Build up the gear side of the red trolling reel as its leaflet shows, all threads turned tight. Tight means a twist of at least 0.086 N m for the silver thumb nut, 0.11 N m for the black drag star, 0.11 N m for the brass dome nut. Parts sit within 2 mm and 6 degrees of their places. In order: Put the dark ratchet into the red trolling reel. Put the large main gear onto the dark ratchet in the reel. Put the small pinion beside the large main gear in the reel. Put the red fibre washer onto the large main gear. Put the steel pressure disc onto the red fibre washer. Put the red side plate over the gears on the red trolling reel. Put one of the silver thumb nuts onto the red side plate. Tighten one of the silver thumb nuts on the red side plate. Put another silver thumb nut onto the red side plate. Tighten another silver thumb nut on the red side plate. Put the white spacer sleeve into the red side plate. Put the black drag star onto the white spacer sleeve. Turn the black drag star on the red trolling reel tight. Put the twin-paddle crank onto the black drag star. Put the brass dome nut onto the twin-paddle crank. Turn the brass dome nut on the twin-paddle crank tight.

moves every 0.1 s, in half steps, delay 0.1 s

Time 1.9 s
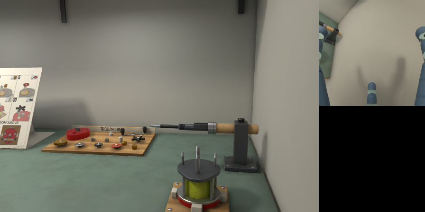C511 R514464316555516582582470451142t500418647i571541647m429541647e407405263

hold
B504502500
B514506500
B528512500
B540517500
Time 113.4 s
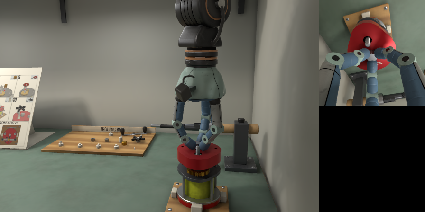C511 R518544374498600503445496583009t500488645i511507646m490507646e463426335

R500510500
R500510500
R500512500
R500512500
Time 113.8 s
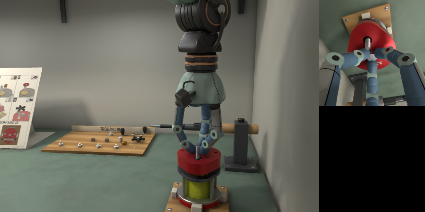C511 R518547374498600503445496583009t500488645i511507646m490507646e464427335

R500510500
R500508500
R500506500
hold
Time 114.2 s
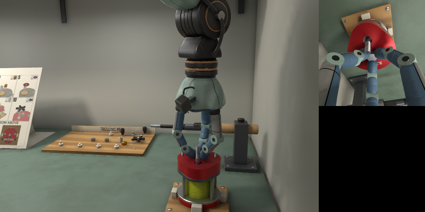C511 R518548374498600503445496583009t500488645i511507646m490507646e465428336

R500502500
hold
Rt500521487i471483476m528484478
Rt500511495i485491491m515491491
Rt500499500i500500501m500500501
Rt500498500i502501500m498501500
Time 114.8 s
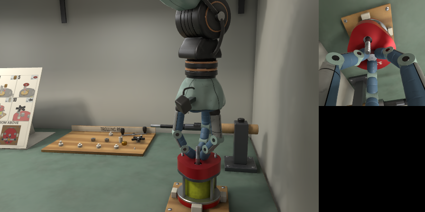C511 R518548374498600503445496583012t500486646i512507647m488507647e465428336

Rt500496500i503502500m497502500
Rt500494499i506503499m495503499
Rt500493501i507504500m494504500
Rt500492501i507504500m496502500
Rt500493502i505503501m498501501
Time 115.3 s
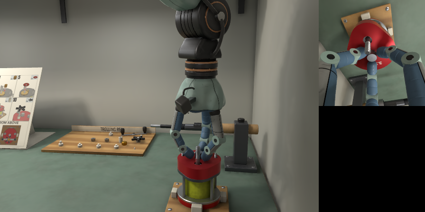C511 R518549374498600503445496583023t500481645i517510646m483510646e465428336

Ri502501501
R500500500t500501500i496497498m504497498
R500490500t500510496i486491493m514492492
R499472502t500518492i477487487m522487486
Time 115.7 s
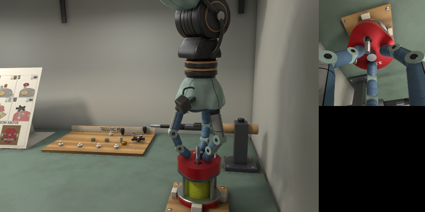C511 R518548374498600503445496583024t500479646i518510645m484509646e464428336

R494452513501496498500t500517492i480489488m519489488
R487436527502494496500t500491505i510506506m488507507
R474432547508490488500t500488506
R463438571515488474500
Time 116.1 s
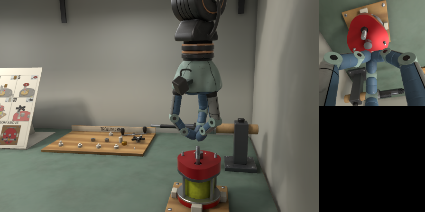C511 R516537379500600504442497582007t500486644i510505642m491505642e457422333

R454448584524486465500
R452462583535488466500
R452468583540488469500
R450472587542490474500
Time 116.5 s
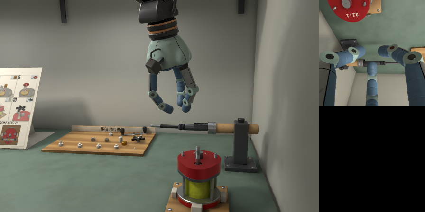C511 R507527397523594526434496575025t500479647i518510646m482510647e444415329

R445472593538490483500
R438470592529490492500
R434478592520490501500
R428496591510492507500
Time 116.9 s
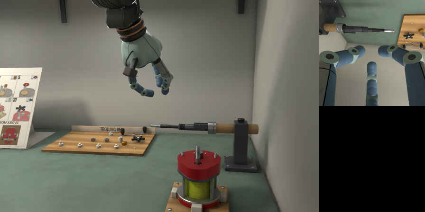C511 R495520418530582549427486567026t500479647i518510646m482510647e439414331

R425518592506492510500
R427536589504492511500
R430550586493494514500
R434558583479494521500
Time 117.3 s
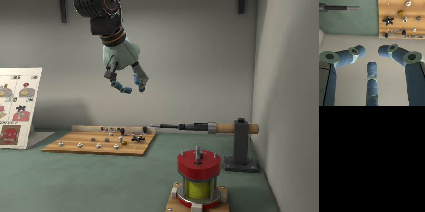C511 R479525437521582553425479563026t500479647i518510646m482510647e439420343

R440560580466494523500
R447558574458494522500
R450560569455496518500
R453562564455496514500
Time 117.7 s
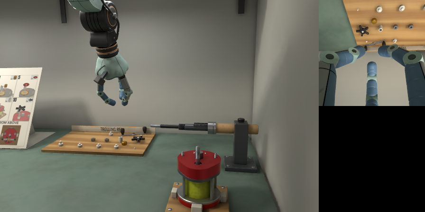C511 R466538454506596529426485565026t500479647i518510646m482510647e441440365

R457564559460494509500
R462566555470494505500
R467566544481496502500
R477558529491498500500
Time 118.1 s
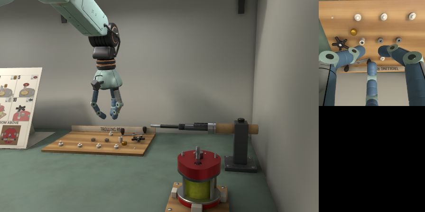C511 R456553465499600501424499565026t500479647i518510646m482510647e438472383

R487546518498498499500
R496532509
R500518504
R501506503
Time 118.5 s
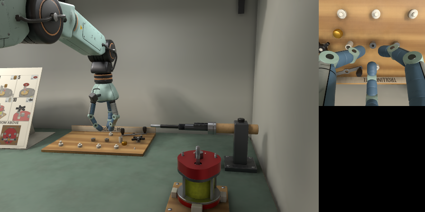C511 R454562468500600498423501564026t500479647i518510646m482510647e437481385

hold
hold
R498514499502492501500
R496530498502484501500
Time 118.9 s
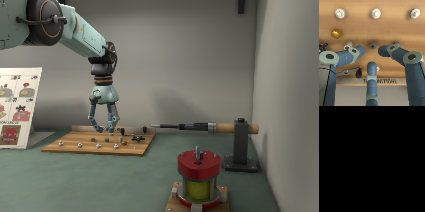C511 R454563468500600499423500564026t500479647i518510646m482510647e437481385

R496536498500488500500
R498532499500494500500
R500520500
hold
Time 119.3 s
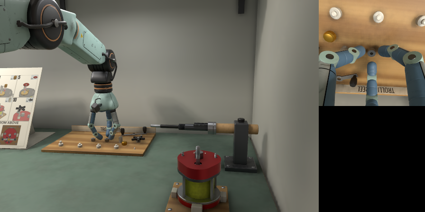C511 R453570468499600499418500557026t500479647i518510646m482510647e437484386

hold
hold
R500500500
R500504500
R500506500
